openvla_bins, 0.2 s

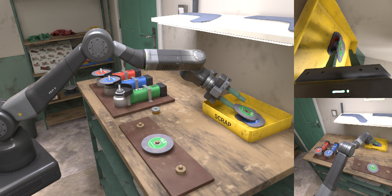R 352 20 891, 79 59 -14, 42 -70 -58, 36. Base. Camera 474, -7 -91 -42

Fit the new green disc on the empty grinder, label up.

120 122 129 128 128 128 84 128 128 128
